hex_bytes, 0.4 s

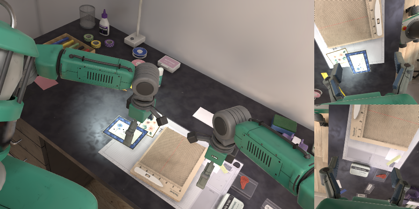R 258 734 491, 0 100 0, 51 0 86, 116. L 41 733 619, 0 100 0, -50 0 -86, 116. Camera 862, 10 70 71, 99 -14 0

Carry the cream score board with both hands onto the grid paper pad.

8147F87FA8008008000007EF805807800800800000
